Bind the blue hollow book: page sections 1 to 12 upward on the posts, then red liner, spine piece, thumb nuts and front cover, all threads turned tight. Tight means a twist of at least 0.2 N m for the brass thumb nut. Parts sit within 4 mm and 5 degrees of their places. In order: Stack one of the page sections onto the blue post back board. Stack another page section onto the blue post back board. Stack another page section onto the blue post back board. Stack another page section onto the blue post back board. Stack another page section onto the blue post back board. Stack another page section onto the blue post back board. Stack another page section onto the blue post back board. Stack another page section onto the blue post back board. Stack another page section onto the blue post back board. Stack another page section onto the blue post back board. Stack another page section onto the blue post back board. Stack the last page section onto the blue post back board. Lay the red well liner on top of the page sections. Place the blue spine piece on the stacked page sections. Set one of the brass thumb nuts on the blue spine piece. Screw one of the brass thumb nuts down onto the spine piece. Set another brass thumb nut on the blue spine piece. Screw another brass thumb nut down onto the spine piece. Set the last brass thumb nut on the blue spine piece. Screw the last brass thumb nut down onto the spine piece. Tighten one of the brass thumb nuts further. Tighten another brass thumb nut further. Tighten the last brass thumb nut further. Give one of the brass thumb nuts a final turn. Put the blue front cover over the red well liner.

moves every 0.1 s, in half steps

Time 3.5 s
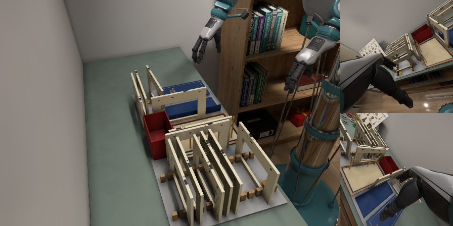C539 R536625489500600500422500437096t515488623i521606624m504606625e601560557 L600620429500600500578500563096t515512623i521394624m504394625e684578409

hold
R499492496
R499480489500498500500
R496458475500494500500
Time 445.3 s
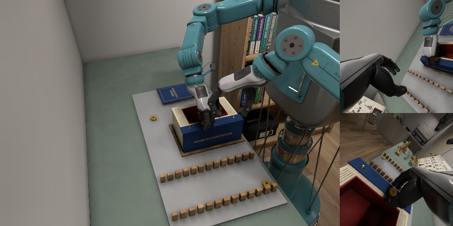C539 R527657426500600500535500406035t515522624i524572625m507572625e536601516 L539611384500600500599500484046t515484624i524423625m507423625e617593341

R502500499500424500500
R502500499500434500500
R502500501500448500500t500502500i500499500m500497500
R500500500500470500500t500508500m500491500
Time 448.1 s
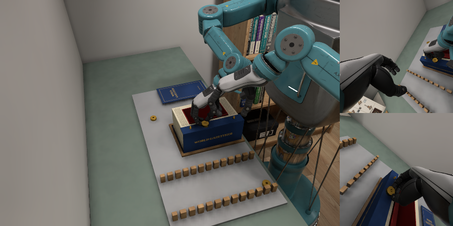C539 R527657428501600500400501495006t510536622i523562624m506553622e539598500 L539611384500600500599500484046t515484624i524423625m507423625e617593341

R501498490500564500500t507516495e532530443
R499498489500536500500m500496499
R501498490t510513496i500493498
R501500490499502502500m500496499
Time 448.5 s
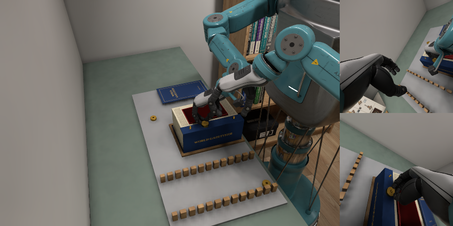C539 R528657428501600500403501525001t506542620i523561624m506553623e543602493 L539611384500600500599500484046t515484624i524423625m507423625e617593341

Ri499493498m499495498
R501500490500500500500t510512497m499494498
Ri499493498
Ri499492498
Rt510510497i499493498m500495498
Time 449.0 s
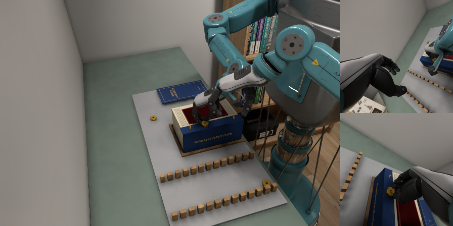C539 R528657428500600500403500526000t506542621i524561624m506553624e543602493 L539611384500600500599500484046t515484624i524423625m507423625e617593341

R500500494t510508498
R501500498t510505499i499495499m500496499
R500498500t509504500i500496499m500497499
R500492500t509503500m500498499
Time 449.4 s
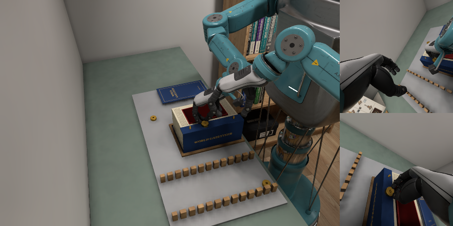C539 R527656428500600500403500525001t508541622i524561625m506553624e543602494 L539611384500600500599500484046t515484624i524423625m507423625e617593341

R501478498t508502501i500497500m500499500
R501470498t506500501i500499500
R498474499t504494502i500500501m500506501
R492482506500498500500t501490502i500503501m500510501
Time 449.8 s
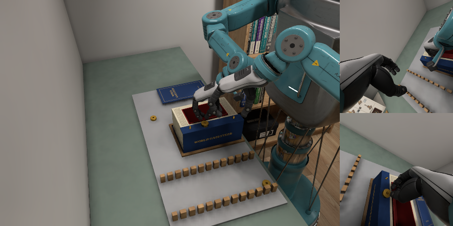C539 R527651428500600500403500525004t515538624i524559625m506555625e542600494 L539611384500600500599500484046t515484624i524423625m507423625e617593341

R476480518500492500500t500486501i500509501m500514501
R457480533500486500500t500484500i500514500m500516500
R435490549500480500500t500487500i500512500m500513500
R421498560500476500500
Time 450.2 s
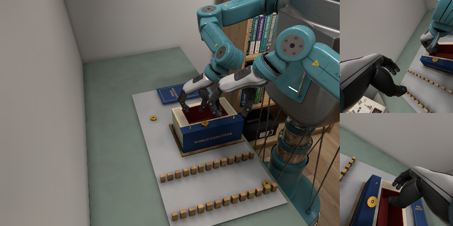C539 R517648436500600500401500513036t515522624i524573625m506573625e538597504 L539611384500600500599500484046t515484624i524423625m507423625e617593341

R416500564500476500500e476484587
R418500565500474500500
R418500565500474500500
R416500564500474500500
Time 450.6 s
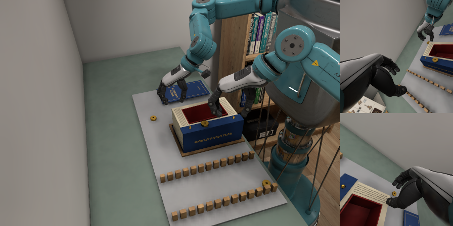C539 R499648450500600500400500494040t515520625i524574626m506575625e534595523 L539611384500600500599500484046t515484624i524423625m507423625e617593341

R416500564500474500500
R418502563500476500500
R424508558499478502500e504498549
R437522550499480502500e503502537
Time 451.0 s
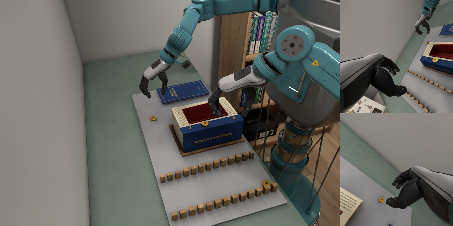C539 R484649462500600500402500479040t515520625i524574626m506575625e534595536 L539611384500600500599500484046t515484624i524423625m507423625e617593341

R457546533500486500500
R478568516
R492582506
R498586501499500502500
